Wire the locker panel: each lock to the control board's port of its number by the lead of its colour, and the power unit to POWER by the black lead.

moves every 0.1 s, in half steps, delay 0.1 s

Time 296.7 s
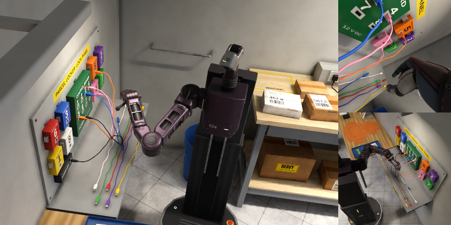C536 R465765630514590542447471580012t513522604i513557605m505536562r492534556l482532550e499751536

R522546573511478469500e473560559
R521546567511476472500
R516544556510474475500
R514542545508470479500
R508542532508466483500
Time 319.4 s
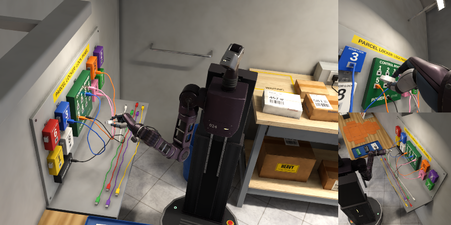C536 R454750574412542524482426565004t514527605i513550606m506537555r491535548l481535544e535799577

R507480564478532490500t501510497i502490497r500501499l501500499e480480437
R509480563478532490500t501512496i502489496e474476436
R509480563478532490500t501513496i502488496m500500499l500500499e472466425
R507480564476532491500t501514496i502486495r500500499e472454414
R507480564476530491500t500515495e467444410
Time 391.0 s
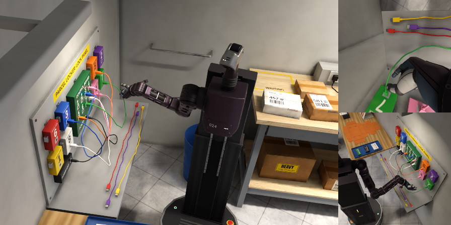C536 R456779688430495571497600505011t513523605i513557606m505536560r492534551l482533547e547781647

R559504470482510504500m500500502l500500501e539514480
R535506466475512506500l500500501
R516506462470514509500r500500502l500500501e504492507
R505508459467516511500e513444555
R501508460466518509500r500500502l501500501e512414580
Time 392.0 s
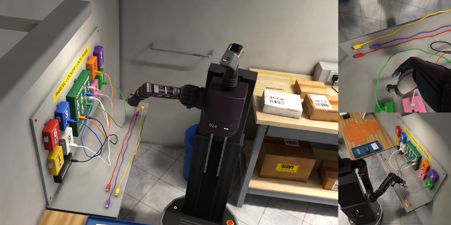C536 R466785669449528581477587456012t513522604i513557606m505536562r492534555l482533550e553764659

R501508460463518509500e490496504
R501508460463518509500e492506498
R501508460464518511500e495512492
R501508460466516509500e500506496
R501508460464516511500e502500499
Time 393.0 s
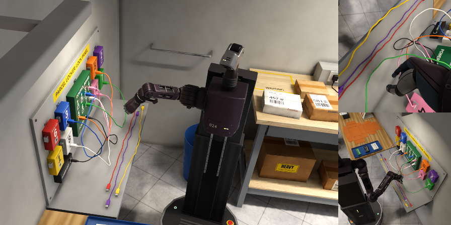C536 R466791649465569564445540426012t513522604i513557606m505536562r492534555l482533550e553768657

R502508458464518511500
R503510456466518509500e511526479
R499508446465518508500e505518485
R500506436466520507500e498512489
R500506420465522505500e490516487
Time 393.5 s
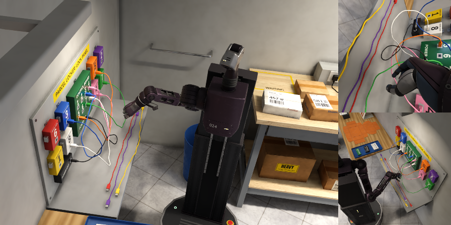C536 R466794636468583545431512429012t513522604i513557606m505536562r492534555l482533550e554774652

R500506408466522502500e480514491
R498504402465522501500e471510495
R499504400467522500500e465508496
R499504400467522500500e460512492
R499504400465522501500e455514488
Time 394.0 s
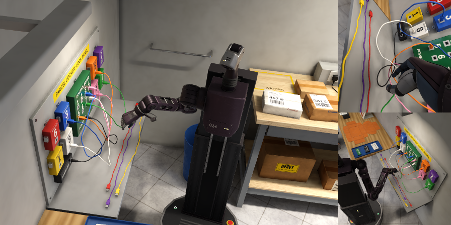C536 R466796611474594524418492444012t513522604i513557606m505536562r492534555l482533550e547777650

R498504398464522499500e453518485
R499506400466522498500e451520479
R498506402466522498500e448518473
R497506412467520497500e449516475
R498504444479514497500e465508486
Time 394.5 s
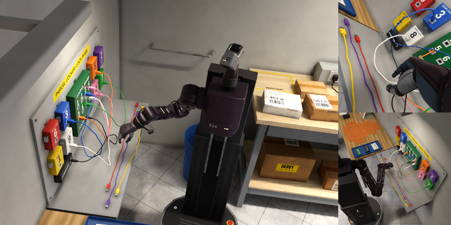C536 R465797585478598500408480465012t513522604i513557606m505536562r492534555l482533550e534782644

R498500478
hold
R502500499
hold
R498502482492504498500
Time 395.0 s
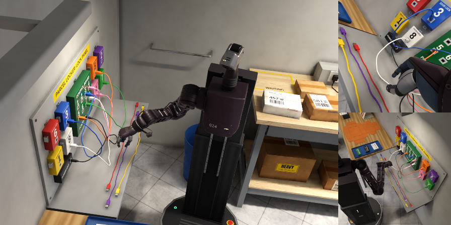C536 R464798582479598497407479468012t513522604i513557606m505536562r492534555l482533550e532783643

R491508456480512494500
R485512434470518490500
R482514429468518487500
R481514432467518485500
R480514434467518485500
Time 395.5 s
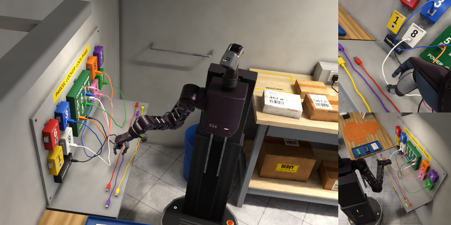C536 R461801567487596476402483486012t513522604i513557606m505536562r492534555l482533550e529792628

R480514434467518485500e486522443
R480514434468518487500e481512458
R481516439468518487500e490512457
R483520442469516489500e498514454
R488526451475514490500e496508472
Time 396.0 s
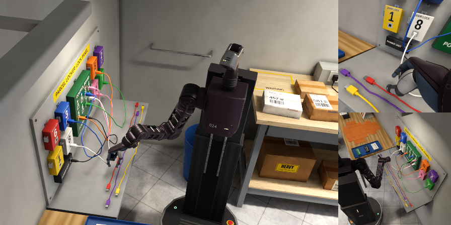C536 R455805550493587451400495505012t513522604i513557606m505536562r492534555l482533550e526797614

R491532463481510493500e498504485
R493532478488506496500e503502493
R498530489e504500502
R502522496e501498509
R503512501500500500500
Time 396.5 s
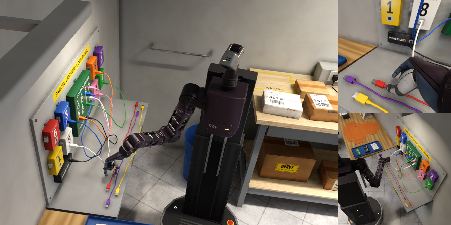C536 R454812545493582443401499511012t513522604i513557606m505536562r492534555l482533550e526797613

hold
hold
R502500499
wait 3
R499506491
R498512482500502500500
R499520472502502499500
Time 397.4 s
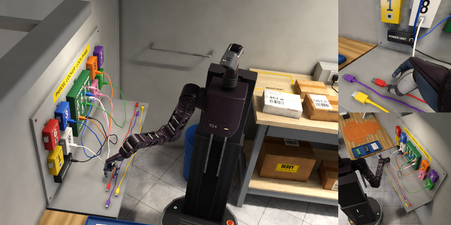C536 R454814544493582443401500511012t513522604i513557606m505536562r492534555l482533550e526797612

R499524468503502501500
R496526472e489500486
R499524479e482496502
R500520488e487496506
R501514494
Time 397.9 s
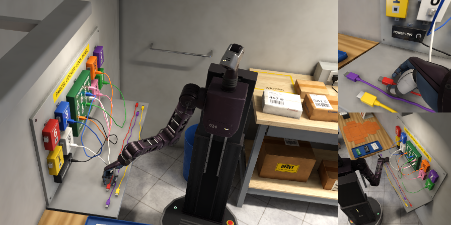C536 R453820537493582444401500512012t513522604i513557606m505536562r492534555l482533550e524798609

hold
hold
hold
Rt499504500i500493499
hold
Rt499504500i500494500
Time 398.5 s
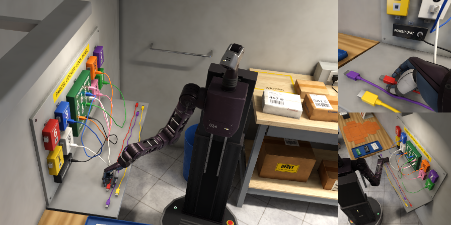C536 R453821537493582444401500512009t513523604i513553605m505536562r492534555l482533550e524798609

Rt499504500i500496500
Rt499505500i500499500
Rt499504499i501496499
Rt500509497i502491497m500500498r500500498l500500499
Rt500513495i502486494m500500497l500500498
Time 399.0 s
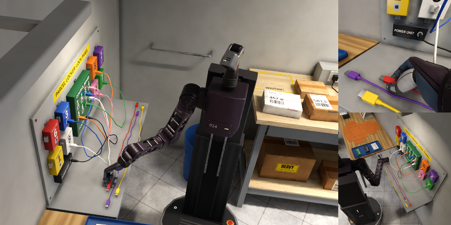C536 R453821537493582444401500512005t514526605i514550605m505536561r492534555l482533549e524798609

Ri502487495r500500497
Rt500514495i502487495m500500497l500500498
R502498499t500514496r500500498l500500498
R502490499m500500497r500500498
R500474500500502500500t500512497i502489497r499500498l500501498
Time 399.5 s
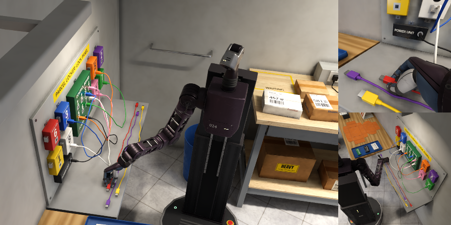C536 R453821537493582444401500512004t514526604i513549605m505536557r492534551l482533546e524798609

R500458500t500508498i501493498m500500497r499500498
R503446501500506504500t500506498i501494498r500500498l500501498
R504438502499510510500m500501499r500501499
R504436507500516514500
R503436512500524519500e515506479
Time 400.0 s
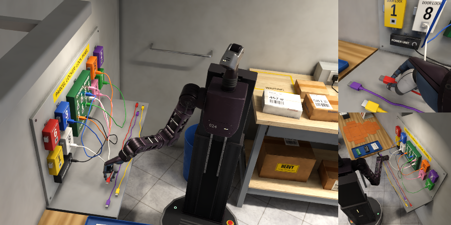C536 R453807538484582444402494519005t513526604i513549605m505537554r492535549l482535544e524798606

R504438514499528522500t500507498i501493498l500500501e522508475
R504440514499530524500t500509498i501492497r500501499e525510468
R506442513499530524500t501510498i502490497m500500499l500500499e524510464
R504442514499530524500t501511497i502489496e523506462
R503442512499532524500t501513496i502488495r500500499e520504460
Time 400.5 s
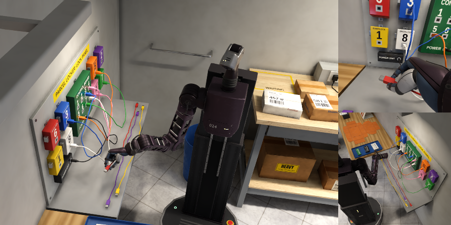C536 R452791542454575452414475544005t513526604i514549605m505538554r492536548l482535544e530800598

R503442512500532526500t502514496i502486495m500500499e521504454
R503442512500530526500i502487495e531502440
R504442514499530524500r500501499e537500435
R505442520499532524500e530496442
R505444530499534522500e505496466
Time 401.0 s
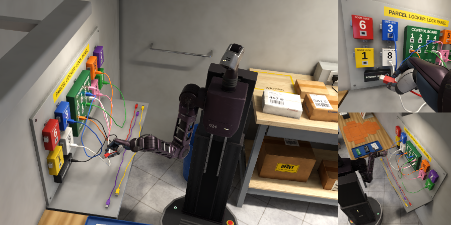C536 R452776547428561468436459566004t514527604i513549605m505538553r492536547l482535543e538800584

R507446545497534518500e494498483
R509448563496536517500t501512496i502489496l500501500e493498488
R511450578497536514500t501510497i502490497
R513450586495538510500t501512496i502488496
R513450589494538509500t501513496i502487495e496494474
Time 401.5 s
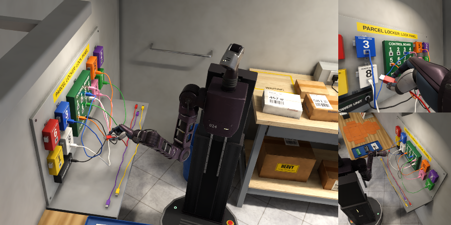C536 R453762565414550492466455583004t514527604i514549606m505538553r492537547l481535543e536800580

R510452588494538509500i502486495e493492466
R505460584492536505500t501513496e486490459
R497474575490532499500e477484448
R487488562485528491500e470476436
R477500550481524484500e461466430
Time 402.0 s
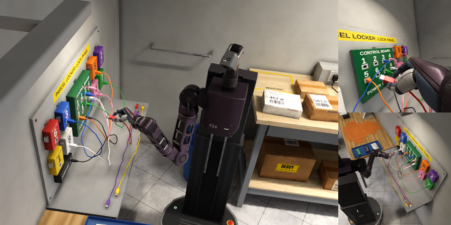C536 R453754586414550513492463593004t514527604i513549606m505537553r492537547l481536543e532796568

R469510541477520479500e452458426
R464518537476516477500e449450426
R463520535475516475500e442442430
R463520535475516475500e435432437
R463520535475516475500e432426443
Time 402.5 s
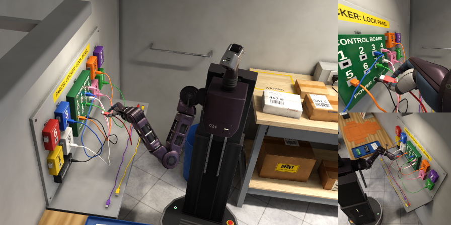C536 R444759596429569513502484599004t514527604i513549606m505537553r492537547l481536543e518783550

R462518533476514477500e430424456
R460514530480512479500e433428471
R458510526485510483500e442436482
R458506519489506490500e452444487
R458502512e463450490
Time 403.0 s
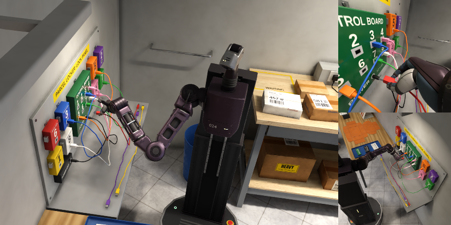C536 R433763603443582506510499599004t514527604i513549606m505537553r492537547l481536543e502765542

R462500507e474462493
R472498504t501509497i501490496e481472496
R482498502t501508498i501492497e487482498
R491498501t501506499i501494498r500499501l501499500e494482494
Rm500500501l501499501e497484495
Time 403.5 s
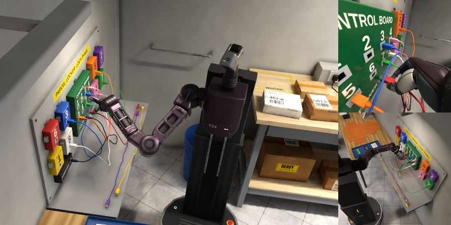C536 R425763604443582506511500599005t514526605i513549605m505537553r492536547l481535543e498757540

R502498499500500500500m500500502r500499501
Rr500500501
hold
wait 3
R504498502
hold
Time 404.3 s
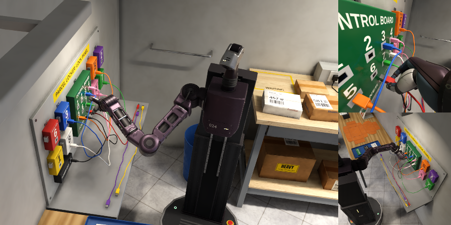C536 R425763604443582506511500599005t514526605i513549605m505537555r492536549l482534544e498756540

R504500502
hold
hold
hold
R496496500501500494500t500509497i501492497
R489494502503498489500t500510497m500500499r500500499e481474500
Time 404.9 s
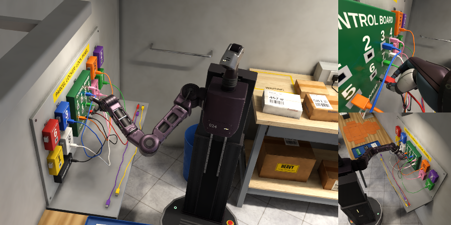C536 R425763604444583506510499599005t514526605i513549605m505537555r492536549l482534544e497756540

R483494503503496486500t500511497i501490497l500500499e475464501
R478496502502496487500m500500498e474466504
R479496501501498490500
R485498502
R491498501
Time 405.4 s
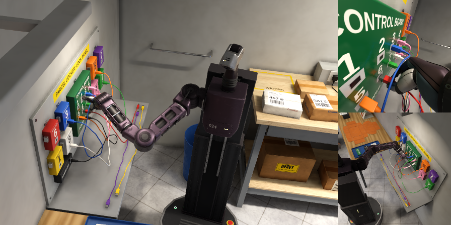C536 R420763604452588507508497600004t514527605i513549606m506537553r492536548l482534543e492749541

R493498500
Rt500511497i502488496r499501499l500501500
Rt501513496i502486495
Rt502515495i503484494
Rt502517494i503482493
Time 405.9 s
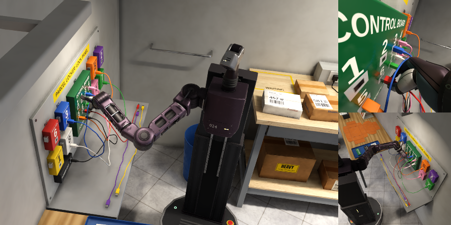C536 R419763604452588507508497600004t512527604i513550606m506537553r491536547l481535543e491749542

Rt503519493i504480491
Rt503521492i504477490
Rt505532484i507467481
R496500498t506537479i509463475
R493502497t506537478i508462474
R490502495i509462474
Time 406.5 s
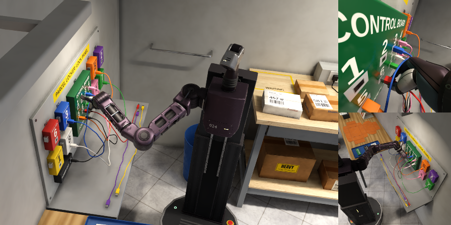C536 R419763605452588507509497600002t511529604i513549606m506537553r491537547l481535543e491749542

R484502493t507537478
R480500494
R474502493
R469504491
R469506491
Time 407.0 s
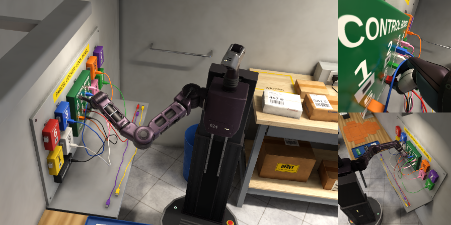C536 R417762604453588507509497600000t507532602i513553606m506537553r491537547l481535543e489749544

R468506494499496503500t511532481i510457473
R472506496
R475506497
hold
hold
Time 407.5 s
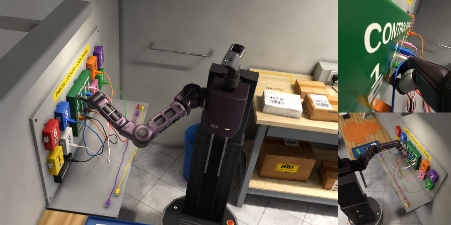C536 R414762603452587507509498600000t502535601i512554607m506537553r491537547l481535543e488748545

hold
R491508496500498507500t514529484i509458475
R500508496500500512500t512517493i506470486m500500503r501498502l501499502
R505508497499500510500t510498501i502491496m500499504r501497504l501497504
R511506498t509489503i500502499m500499508r500498507l501498506
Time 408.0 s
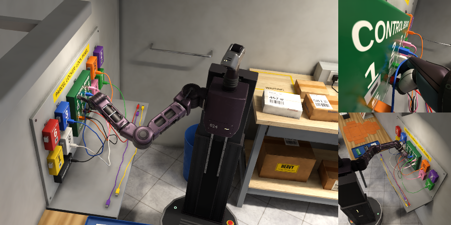C536 R415763604447585507511498599001t505532602i513554606m506537555r492534549l482534545e490750543

R522504498499498506500t509488503i500503499m500500504
R535500499499500506500t505490502i499504500m500500502
R539498502499502506500t502495501m500500502r500500502l500500501
R534498505500502504500t499500500i500501500l500500501
Ri500499500
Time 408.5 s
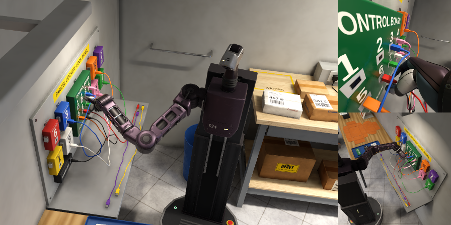C536 R422763604444582506511500599014t514520605i512558605m506536561r492534555l482533550e495752540

R507500503499500503500i500499500m500500501
hold
R503500501500500500500
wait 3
R502500499t500503499i500497499
R502502499t500510498i501491498m500500499r500500499l500500499
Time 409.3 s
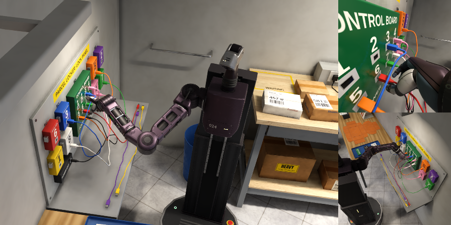C536 R422764604443582506511500599011t513522604i513556605m506536562r492534555l482533550e496753540

Rt500505500i500496500m500500501r500500501l501500500
Ri500498501r500500501
Rt500501501i500499501
Rt500503500i500496500
Rt500504500i501495500
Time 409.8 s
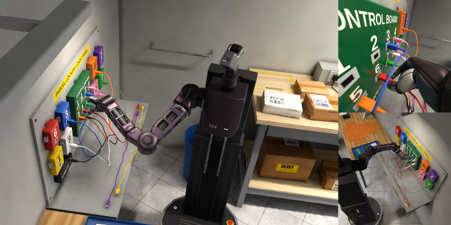C536 R422764604443582506511500599002t513528605i513550605m506536563r492534556l483533550e496753540

Rt500505500i501495500
Rt500499500i501495500
Ri500494500
Rt501509497i501492497m500500499r500500499
Rt502519493i503484492m500500498r500500497l500500498
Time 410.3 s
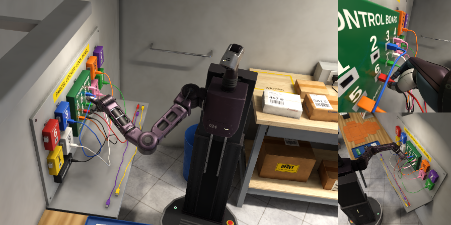C536 R422764604443582506511500599000t512529605i514545606m506536562r492534556l483533550e496753540

Rt503528488i505476486m500500497
Rt503528488i505475486m500500497l500500498
R499498498m500500497r500500498l500500498
R494496499t504520490i504480489m500500497r500500498
R489496497r500500498l501500498
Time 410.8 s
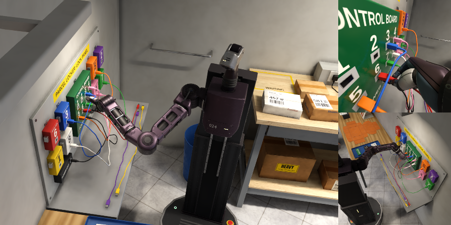C536 R422764604443582506511500599000t508540602i515539603m506536558r492534552l482533547e496753540

R482498497m500500497r500500498
R477502498r500500498l500500498
R473504498t508516492m500500497r500500498
R472506496r500501498l500500498
R471504495m500501498l500501499
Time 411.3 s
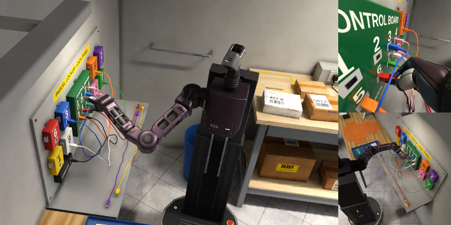C536 R421764604444583507512500599000t507541601i515539604m506536554r492534549l482533544e494753541

R471500492r500501499l500501499
R470496490m500501499r500501499
R470492490l500501499
R470492490
Rr499501499
hold
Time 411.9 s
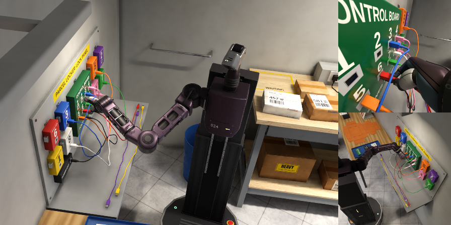C536 R421766603444583506512501599000t506543600i514541604m506538553r491536547l482535543e494753541

hold
R469490491
R469488491
R469486491
R470484493
R469484496
R470484497
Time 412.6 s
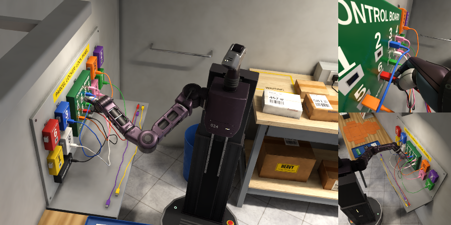C536 R421765603444583506512501599000t506543600i514542604m506538553r491536547l482535543e494753541

R471484499
R469484500
hold
hold
R471482499
R471480499
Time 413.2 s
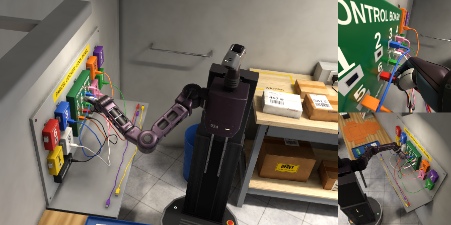C536 R421765603444583506512501599000t506543600i514541604m506538553r491536547l482535543e494753541

R471478499
R469476500
hold
R493504500500500500500
hold
hold
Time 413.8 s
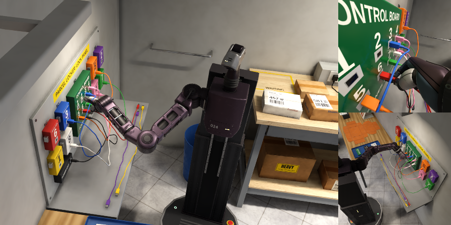C536 R421766604445583506513501599000t507544600i515539603m506538553r491536547l482535543e494753541

Ri504483490
hold
R495496496t508510496i503486492m500500501l500500501
R498496497t507497501i501498498m500500502r500500501l501499503
R500496496t506483505i499513502m500499505r500498506l501498506
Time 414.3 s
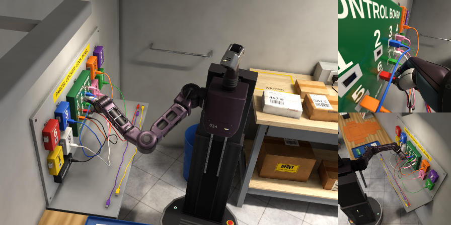C536 R421766604445583506513501599000t507543600i515538603m506538553r491536547l482535544e495753541

Rt506479505i498518503m500499505r500499505l500499504
Rt507478504i497518503m500500505
R503494501t503488502i498513502m500500505r500500502l500500501
R504492502500498500500t500497500i499505500m500499503l501499502
R506490501501498502500i500501500m499500502r500500502
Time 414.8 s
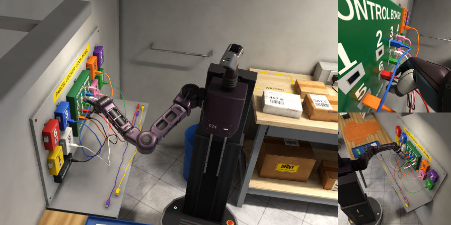C536 R420766603445583506512501599014t513521605i513558606m506537561r491534553l482533549e495753540

R506488501502498503500i500499500
R506488501502498503500m500500501r500500501
R504488502i500499500
R503490501501498502500
R503494501r500499501
